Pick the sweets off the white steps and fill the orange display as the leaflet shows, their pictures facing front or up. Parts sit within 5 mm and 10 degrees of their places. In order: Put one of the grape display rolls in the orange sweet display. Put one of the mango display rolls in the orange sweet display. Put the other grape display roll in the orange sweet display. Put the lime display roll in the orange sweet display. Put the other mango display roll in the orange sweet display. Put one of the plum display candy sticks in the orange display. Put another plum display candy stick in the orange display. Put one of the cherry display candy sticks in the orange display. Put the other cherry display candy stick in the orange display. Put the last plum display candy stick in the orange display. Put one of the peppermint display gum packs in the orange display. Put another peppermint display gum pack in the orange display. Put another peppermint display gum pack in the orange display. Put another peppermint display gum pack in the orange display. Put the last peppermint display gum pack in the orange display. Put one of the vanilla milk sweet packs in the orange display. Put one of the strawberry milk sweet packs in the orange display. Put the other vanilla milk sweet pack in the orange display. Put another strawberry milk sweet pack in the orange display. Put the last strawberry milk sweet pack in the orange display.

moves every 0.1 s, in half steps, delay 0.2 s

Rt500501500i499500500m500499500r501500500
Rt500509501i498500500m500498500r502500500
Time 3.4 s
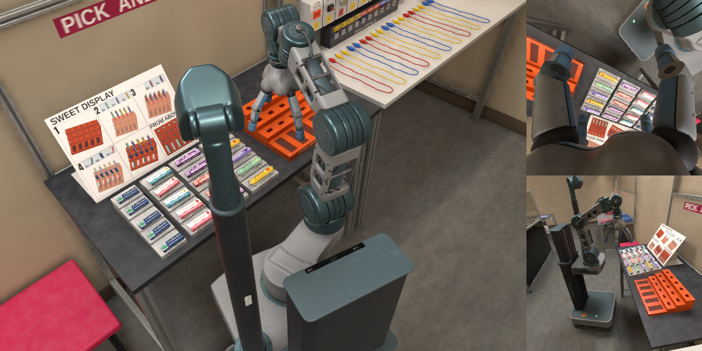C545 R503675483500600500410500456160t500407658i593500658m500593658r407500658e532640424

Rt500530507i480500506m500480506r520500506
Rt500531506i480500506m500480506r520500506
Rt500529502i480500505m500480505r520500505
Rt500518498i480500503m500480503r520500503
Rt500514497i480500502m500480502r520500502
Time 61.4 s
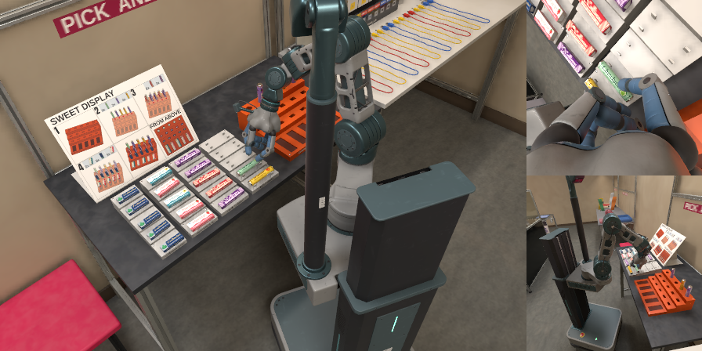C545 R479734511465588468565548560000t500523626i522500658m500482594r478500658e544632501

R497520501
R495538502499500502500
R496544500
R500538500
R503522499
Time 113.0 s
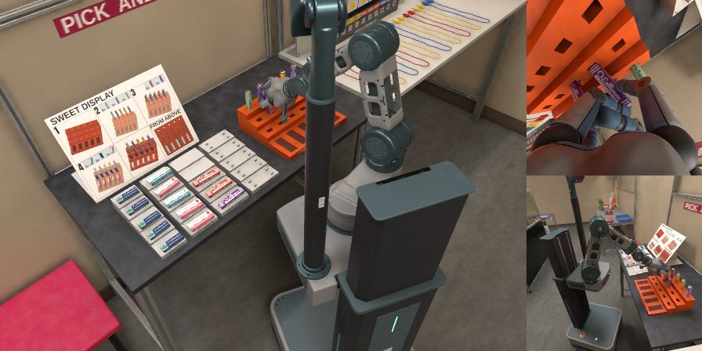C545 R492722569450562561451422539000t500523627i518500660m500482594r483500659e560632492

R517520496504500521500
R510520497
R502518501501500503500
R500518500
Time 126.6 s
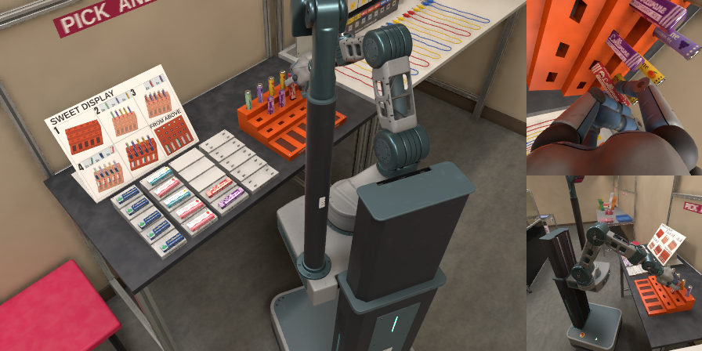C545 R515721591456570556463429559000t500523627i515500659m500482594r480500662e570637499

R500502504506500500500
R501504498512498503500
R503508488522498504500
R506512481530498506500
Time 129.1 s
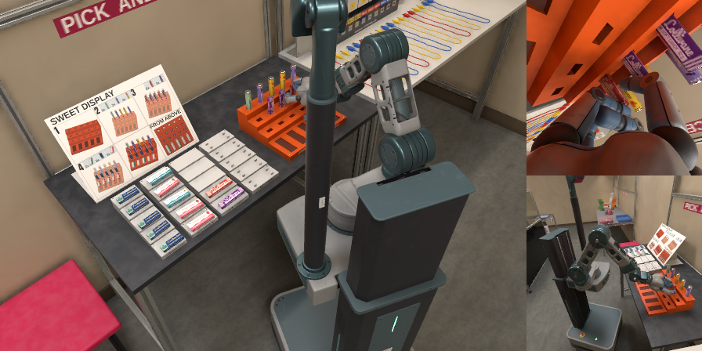C545 R516729587451547573466412534000t500523627i525500657m500482594r473500658e569641500

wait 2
R510492487498502499500
R517484472496504500500
R509480456488508502500
R491486447477514504500e498476445
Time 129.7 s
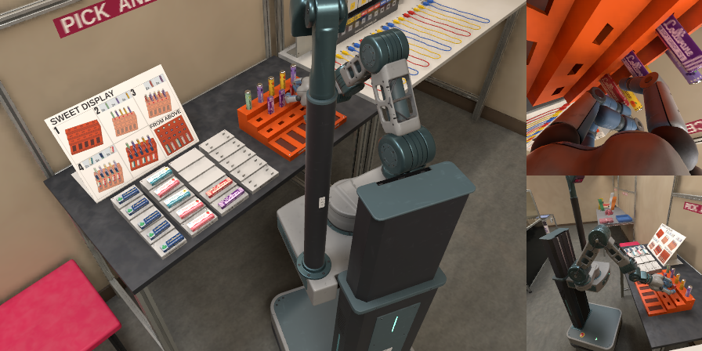C545 R517728586451548573466412535000t500523627i524500658m500482594r476500658e569640499

R470492441471520503500e487476445
R460496439468522504500e483480457
R453500440468522504500
R453502440469524503500
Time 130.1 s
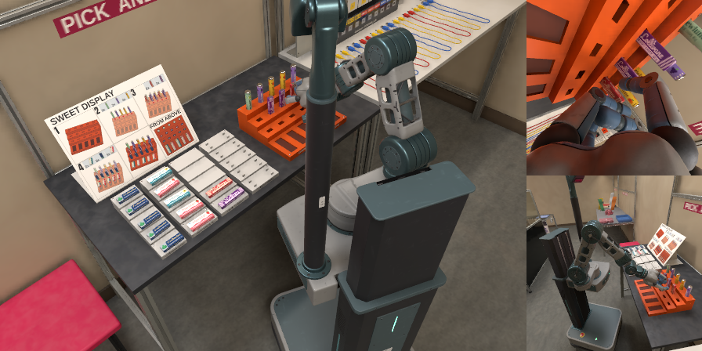C545 R516725576457556570472417549000t500523627i524500658m500482594r476500658e570635489

R453502438469524503500
R453502438466522504500
R453502438466522504500
R453500440468522504500
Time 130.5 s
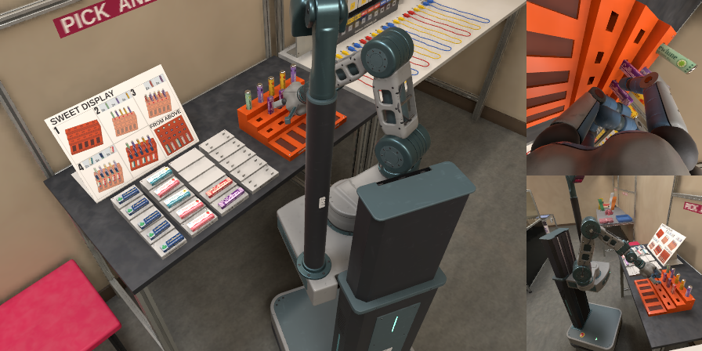C545 R507726563466570563484430569000t500523627i524500658m500482594r476500658e566632483

R451500440469522503500
R453502440466522504500
R453502438466522504500
R453502438468522504500
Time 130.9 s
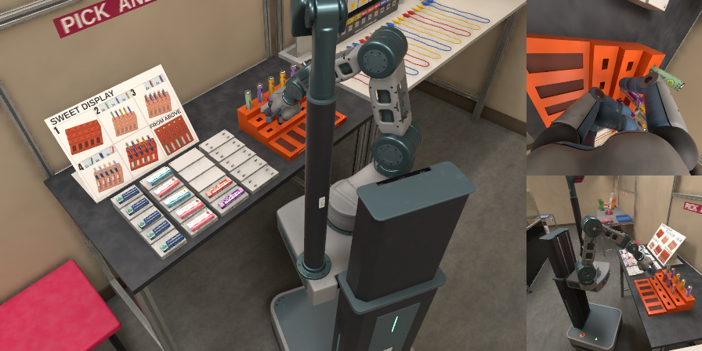C545 R498726550472582550498447585000t500523627i524500658m500482594r476500658e563632483

R453502440468522504500
R455504441468520504500
R456502442468520504500
R455502441468522504500
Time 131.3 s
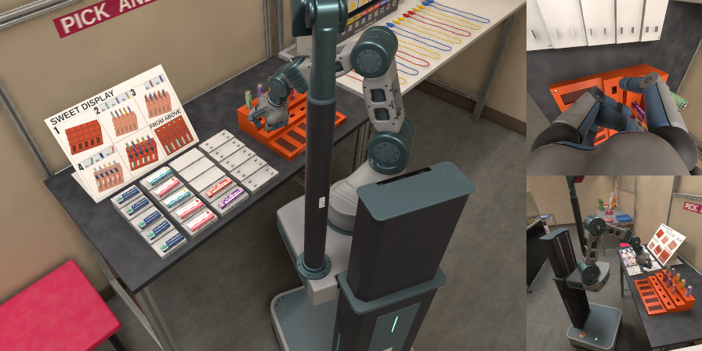C545 R488727537476591534514469594000t500523627i524500658m500482594r476500658e558632484

R455502441468522504500
R455504441466522504500
R456502442468520504500
R456502442468520504500e476514512
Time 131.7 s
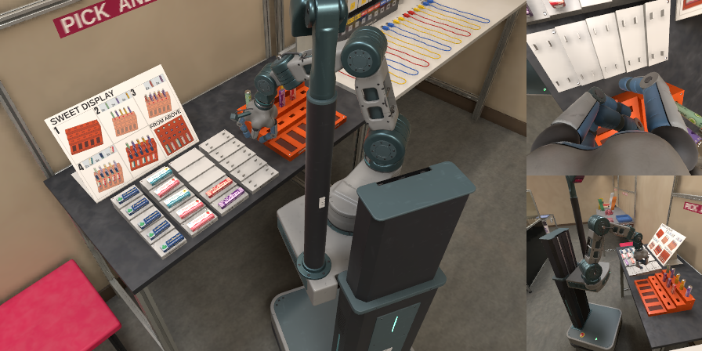C545 R479728524477596517530491595000t500523627i524500658m500482594r476500658e553633487

R457502440467522506500
R457504440467522506500
R455504441467522506500
R455504441465522506500
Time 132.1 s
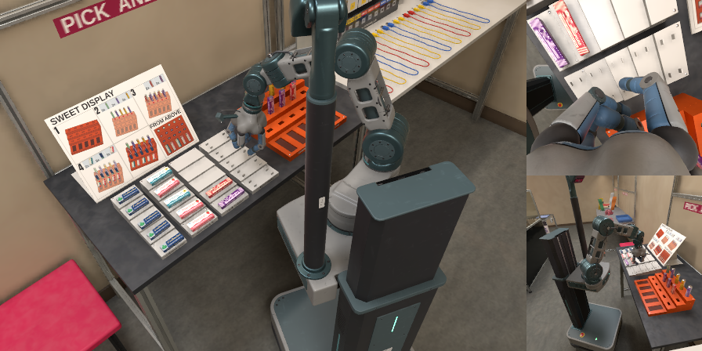C545 R470728511476597498545513589000t500523627i524500658m500482594r476500658e547635489

R455502439465520506500
R456504442467520506500
R461510448470520505500
R469516458474518505500
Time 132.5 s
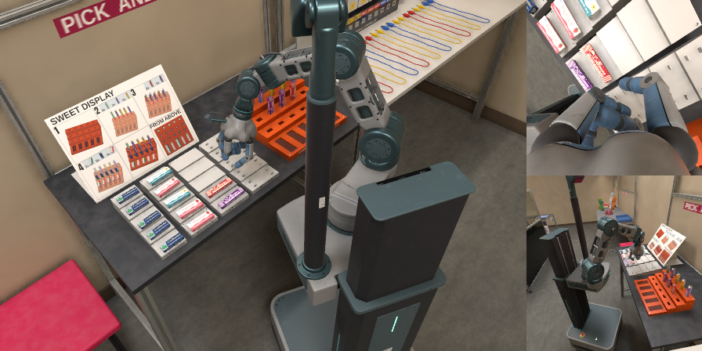C545 R461729498471594480557533575000t500523627i524500658m500482594r476500658e541637493

R480522475483512504500
R491524490492506503500
R499518497
R500510500
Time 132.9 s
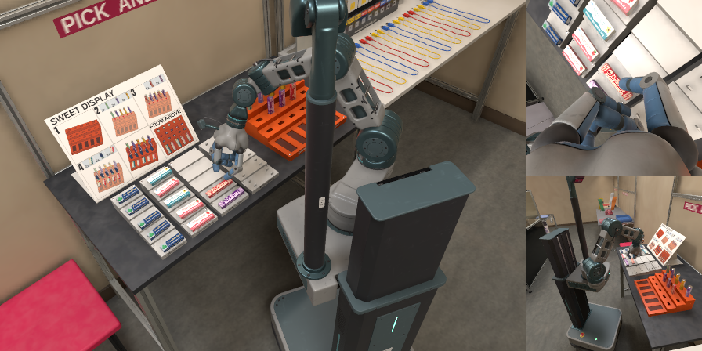C545 R454732489466589469564546561000t500523627i524500658m500482594r476500658e536640495

R500504500
hold
hold
hold
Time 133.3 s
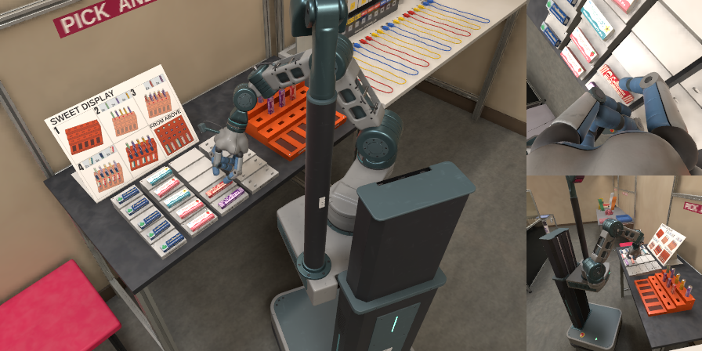C545 R454734488465588468564548560000t500523627i524500658m500482594r476500658e535641495

hold
R500520500498498499500
R497538501
R497544501
R497536501
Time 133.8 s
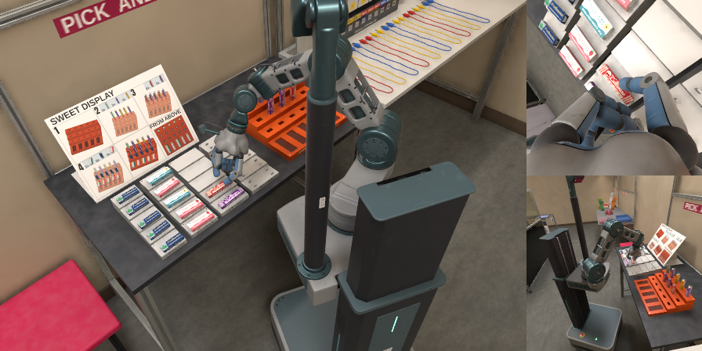C545 R454737488466588467564548560000t500523627i524500658m500482594r476500658e534641496

R500522500
hold
hold
hold
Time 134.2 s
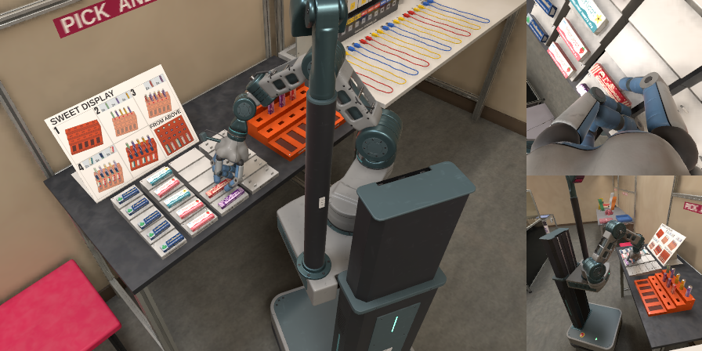C545 R453743488466588467564548560000t500523627i524500658m500482594r476500658e530644497

Ri492500500r508500500
hold
Ri492500500r509500500
Ri493500499r507500499
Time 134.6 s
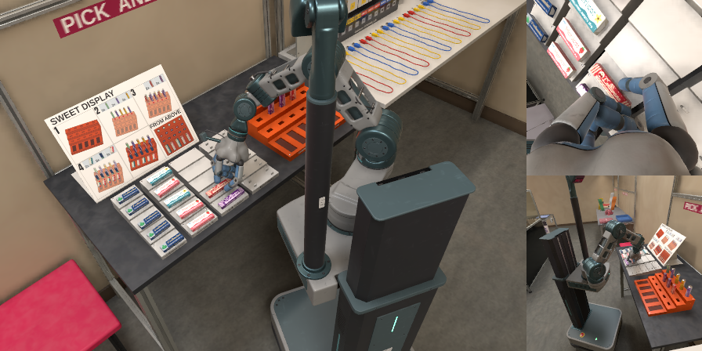C545 R453743488465588467564548560000t500523627i521500658m500482594r479500658e531644497

Ri491500499r511500498
Ri490500498r512500496
Ri489500497r514500495
Ri485500494r517500492
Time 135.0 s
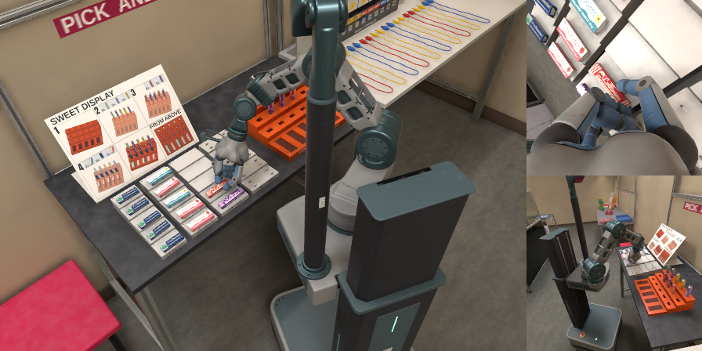C545 R453743488465588467564548560000t500523627i518500660m500482594r482500660e531644497

Ri482500491
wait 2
R500486500
R500468500e516494493
R500452500
R501450498
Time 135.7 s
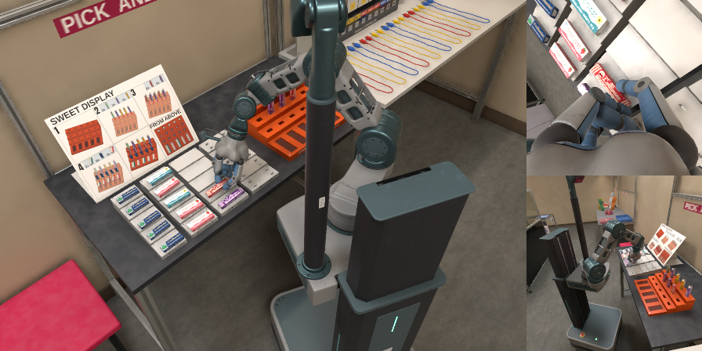C545 R453741488465588467564548560000t500523627i517500660m500482594r482500660e531643497

R500468500
hold
R500498500
hold
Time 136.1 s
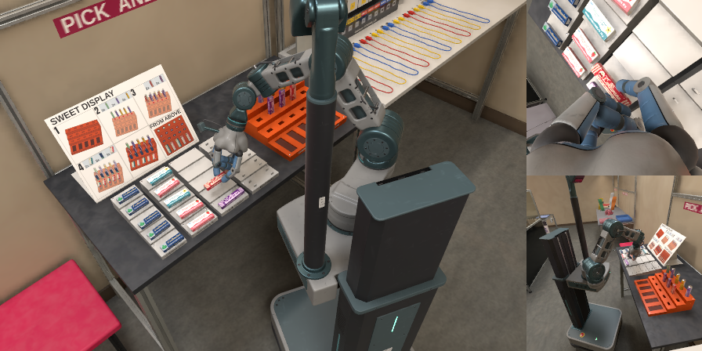C545 R453733488465588467564548560000t500523627i517500660m500482594r482500660e535641496

hold
R501494507504494500500
R507488516509488499500
R510486528516482498500
R514488536523478496500
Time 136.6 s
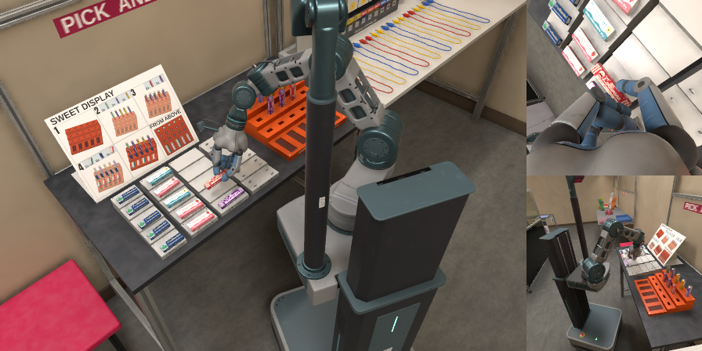C545 R454732489466588468562547563000t500523627i517500660m500482594r482500660e535641496

R516486541527474496500
R519486544527472496500
R519486544527472496500
R518488546529472497500
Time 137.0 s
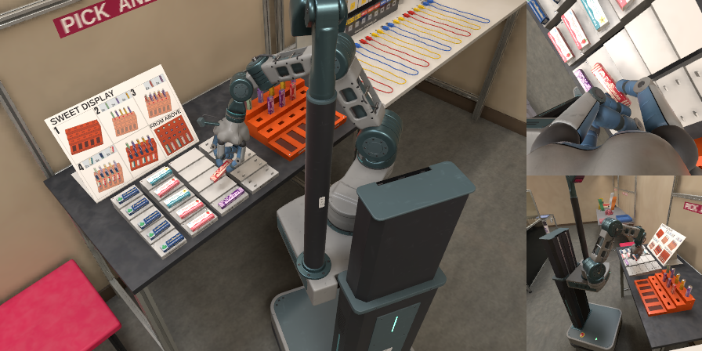C545 R457730497473594478551534579000t500523627i517500660m500482594r482500660e536639495

R519488544529472497500
R519486544529472497500
R518486546529472497500
R519488544530472495500
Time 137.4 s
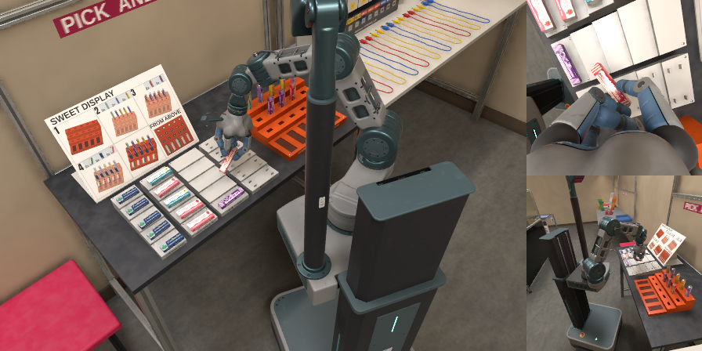C545 R461727507478597491534516593000t500523627i517500660m500482594r482500660e539638493

R521488545530472495500
R519488544530472495500
R518488546529472497500
R518488546529472497500
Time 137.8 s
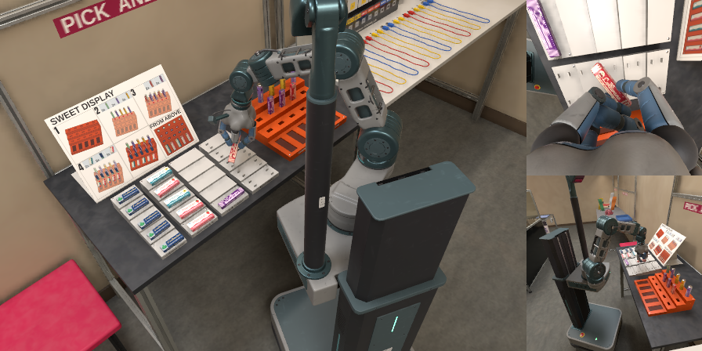C545 R465725517481598507515495599000t500523627i517500660m500482594r482500660e541636491

R521488545529472497500
R521486545530472495500
R521488545530472495500
R519488544529472497500
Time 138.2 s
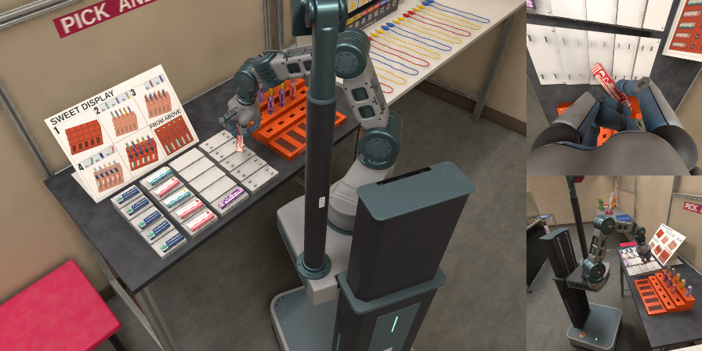C545 R469722527480595523494475597000t500523627i517500660m500482594r482500660e544634488

R519488544529472497500
R520488547529472497500
R520488547529472497500
R521488545529472497500
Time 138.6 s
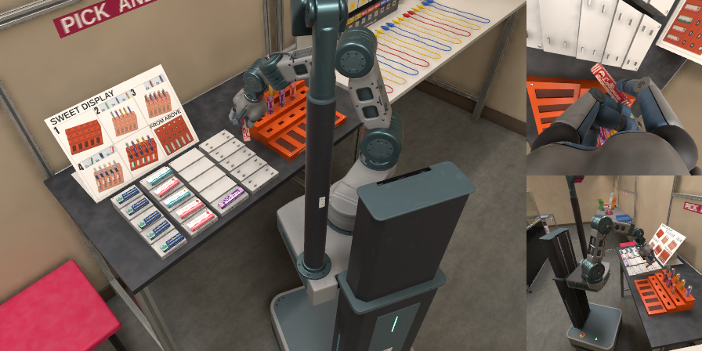C545 R473720537476589538474457586000t500523627i517500660m500482594r482500660e548633487

R521488545529472497500
R521488545527472496500
R522488548527472496500
R521490545527472496500
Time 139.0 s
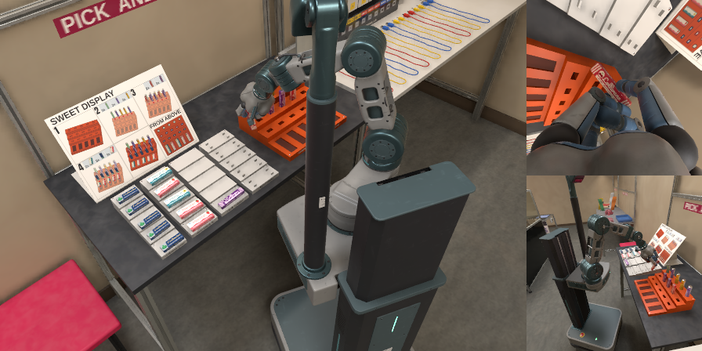C545 R477717547469581550457441568000t500523627i517500660m500482594r482500660e553632486

R518494542527476498500
R514502536522478498500
R507514526515486500500e501510503
R500522517
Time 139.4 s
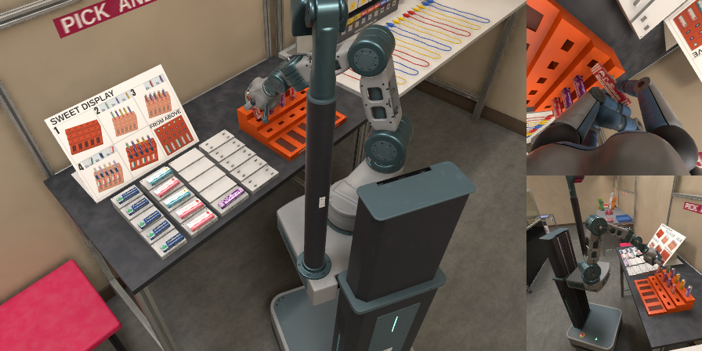C545 R480715556461572558444432547000t500523627i517500660m500482594r482500660e557632485

R497518507502498501500
R497510503
hold
hold
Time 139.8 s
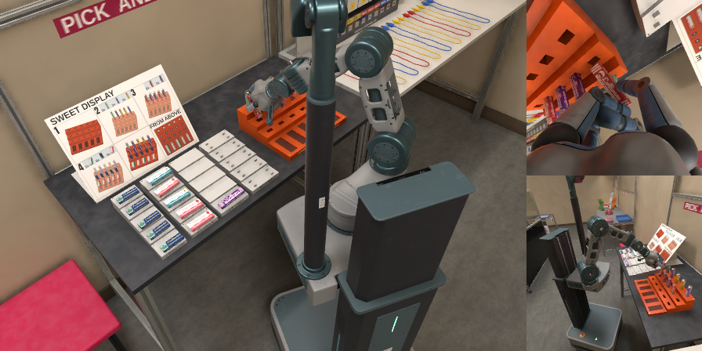C545 R480719559458569559442430541000t500523627i517500660m500482594r482500660e556633487

hold
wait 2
R502506501502500501500
R502510501
R502512501502500501500
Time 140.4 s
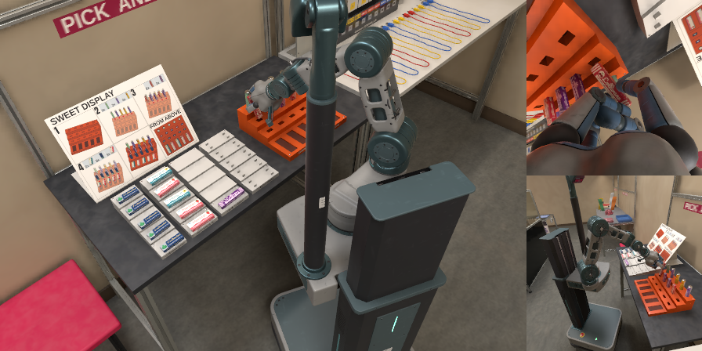C545 R480719559458569559442429540000t500523627i517500660m500482594r482500660e556634487

R500510500
R498506499
R496504500
R496502500502502505500
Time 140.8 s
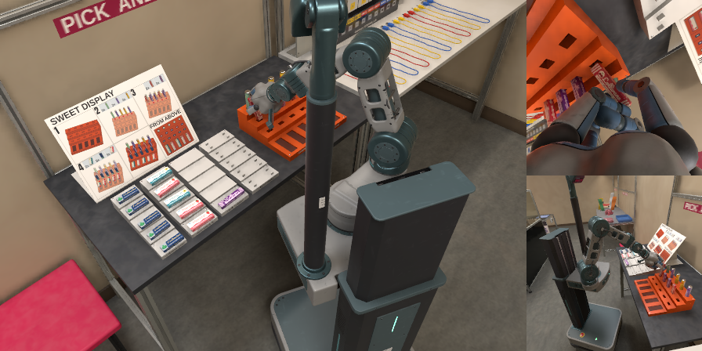C545 R481721559458568560442429540000t500523627i517500660m500482594r482500660e555634487

R501502498504502512500
R510506496506502522500
R519510495507502531500
R524516494507502535500
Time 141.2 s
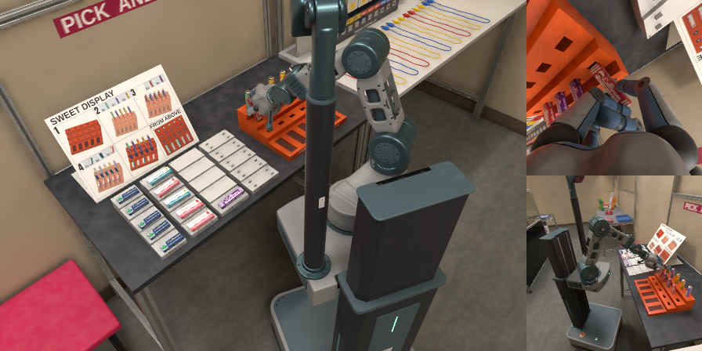C545 R480722559454564562447425539000t500523627i517500660m500482594r482500660e555634487

R525518493508502533500
R517520494506500522500
R508520497
R502520501499500502500
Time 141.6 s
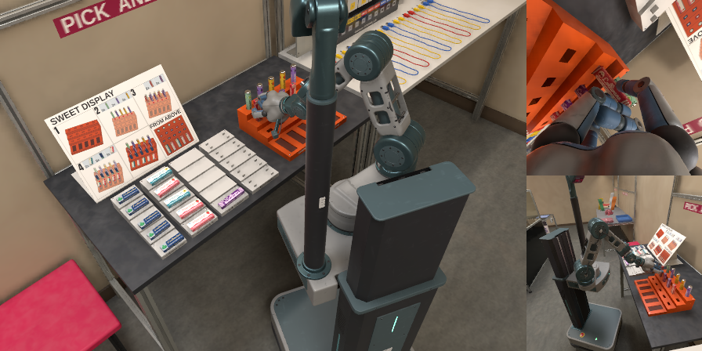C545 R485725558443549566466413535000t500523627i517500660m500482594r482500660e556636487

R500520500
hold
R500504500
hold
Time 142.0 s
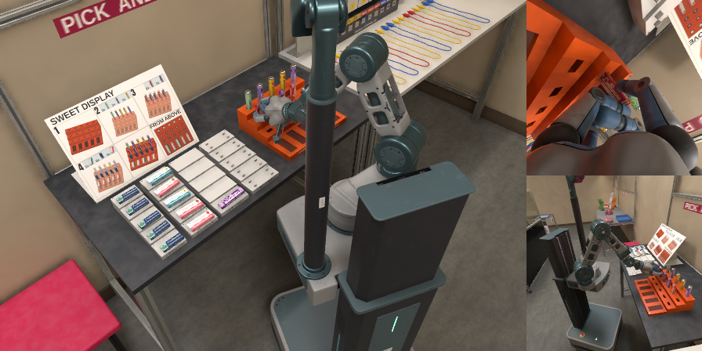C545 R485729558441548565468412535000t500523627i517500660m500482594r482500660e554638489

hold
hold
Ri508500500r492500500
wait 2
Ri505500500r495500500
Ri501500499r499500499
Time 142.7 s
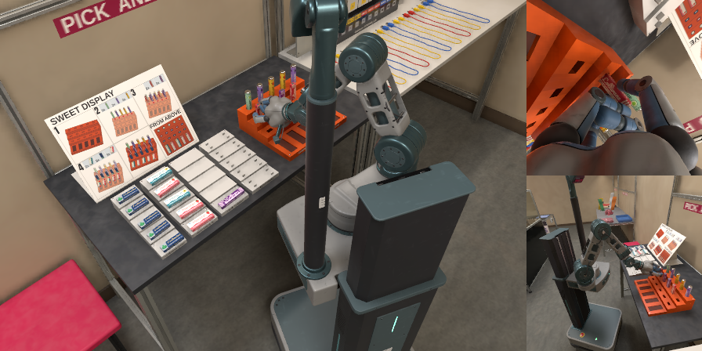C545 R485729558442548565467412535000t500523627i521500660m500482594r479500660e554638489

Ri499500498r501500498
hold
hold
Rr500500499
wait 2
R509492488498502499500
R519484475496504500500
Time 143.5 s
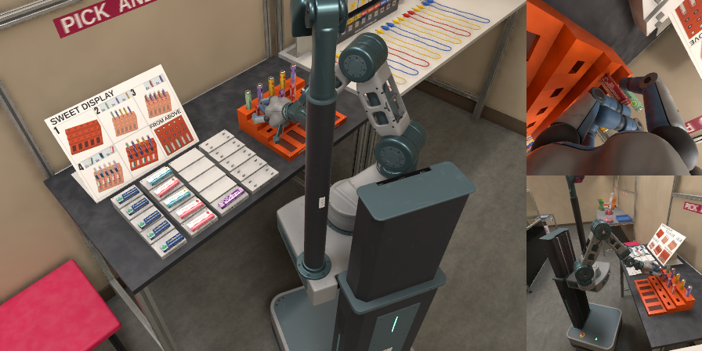C545 R485729558442548565467412535000t500523627i524500658m500482594r476500658e554638489

R517482464487510501500
R510486459476516501500
R494492455471518502500
R487498452470520501500
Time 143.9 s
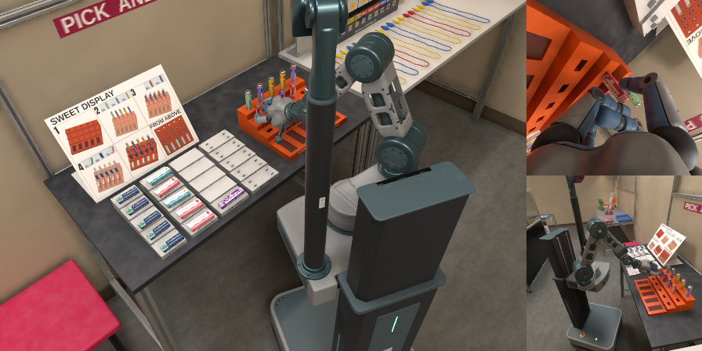C545 R488726554444551565469414540000t500523627i524500658m500482594r476500658e557636484

R481502450468522500500
R479502451468524500500e496490494
R481502451468522500500e494490504
R481504451468522500500
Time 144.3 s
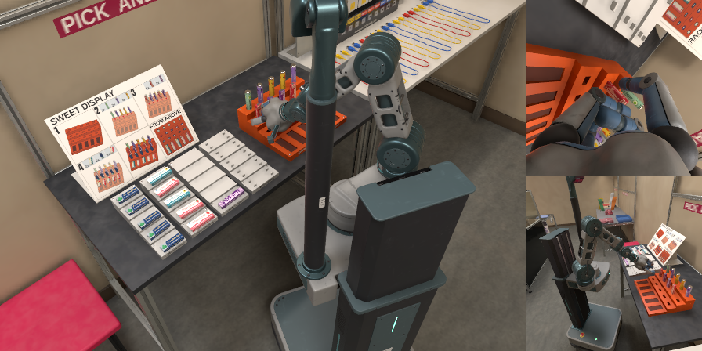C545 R486726544452564560477425561000t500523627i524500658m500482594r476500658e560633479

R481504451468522500500
R481502450468522500500e492496510
R481502451468522500500
R480502453468522500500
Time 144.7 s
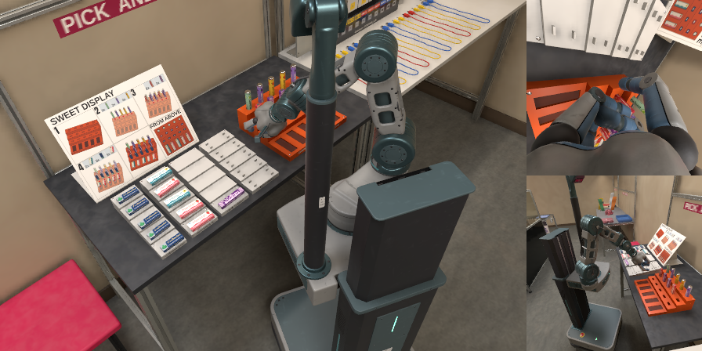C545 R483727533461576551489441580000t500523627i524500658m500482594r476500658e559632479

R481502451468520500500
R482504452468520500500
R482504454468522500500
R481502451468522500500
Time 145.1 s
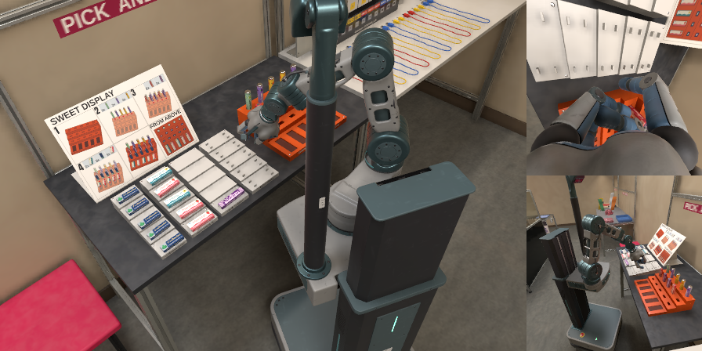C545 R479727522468587538502460592000t500523627i524500658m500482594r476500658e557631481

R481502451467522502500
R482504452469522503500
R482504452469520503500
R482504452468520500500
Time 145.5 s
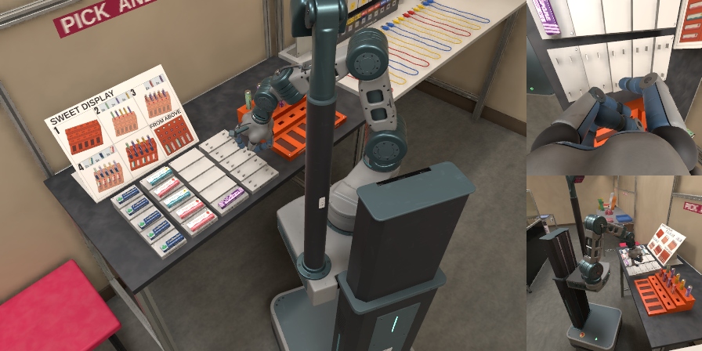C545 R475728512472593522518482597000t500523627i524500658m500482594r476500658e554632482

R482504454468522500500
R482504454467522502500
R482504452467522502500
R482504452467520502500
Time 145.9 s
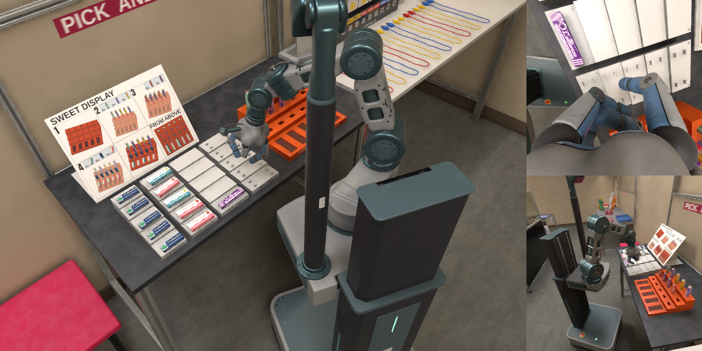C545 R472729502474596505533504594000t500523627i524500658m500482594r476500658e551633484

R482506452467520502500
R482504452467522502500
R482504452467522502500
R484506453467520502500
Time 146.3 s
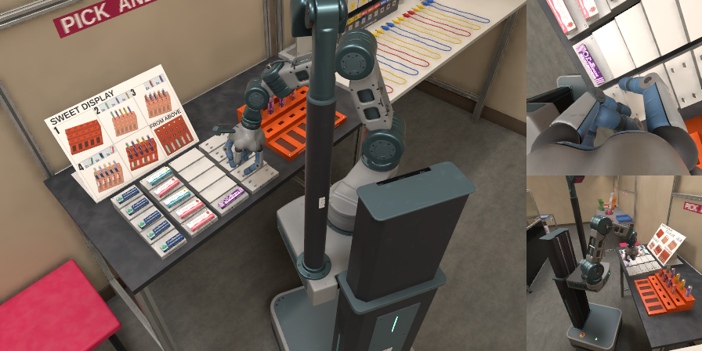C545 R468730491472595487547525585000t500523627i524500658m500482594r476500658e548634486

R486512460471520503500
R489518468475518503500
R494522483482512502500
R499522493
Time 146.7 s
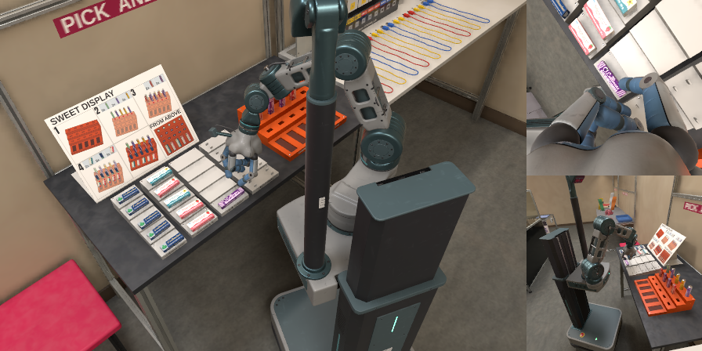C545 R465731481468590471559543569000t500523627i524500658m500482594r476500658e545636489

R501518498
R500510500
hold
hold
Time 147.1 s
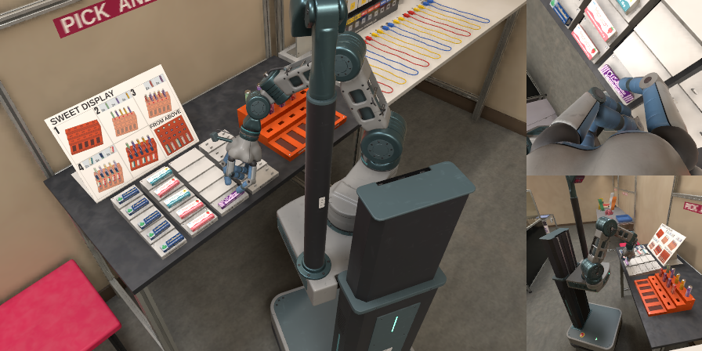C545 R464736478466588466562548562000t500523627i524500658m500482594r476500658e542637490

R500500500498500499500
hold
R500500500500500500500
hold
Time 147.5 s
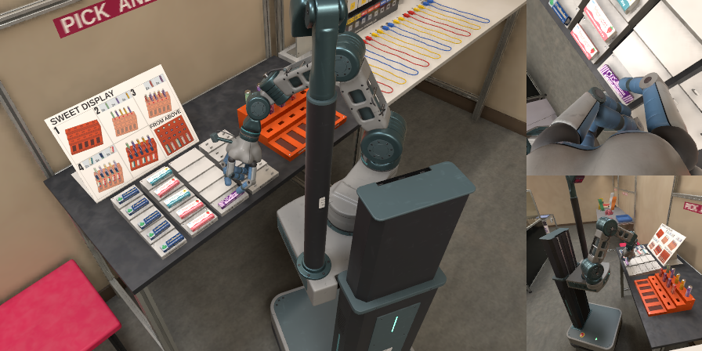C545 R464736478466588466562548562000t500523627i524500658m500482594r476500658e542638490

hold
R498520499
R497540501
R498546499
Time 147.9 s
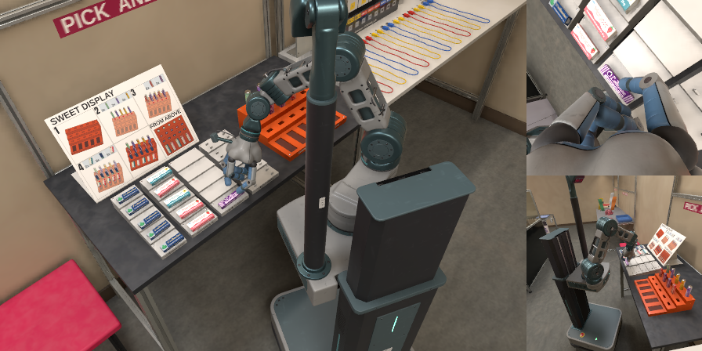C545 R464736478466588466562548562000t500523627i524500658m500482594r476500658e542638490

R500538500502500501500e485518500
R500522500
hold
hold
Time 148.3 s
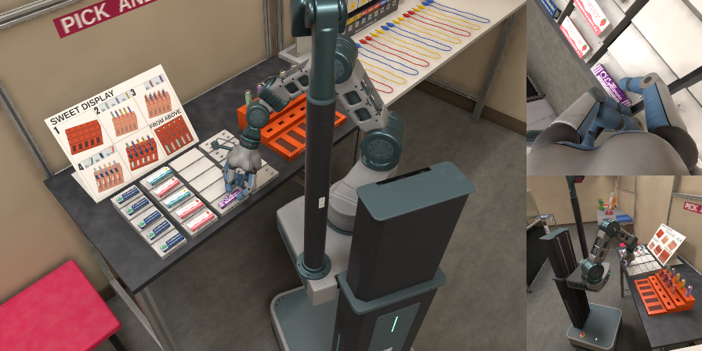C545 R463744478466588466562548562000t500523627i524500658m500482594r476500658e537641491

Rr508500500
Ri492500500
Rr508500500
Ri492500500r506500500
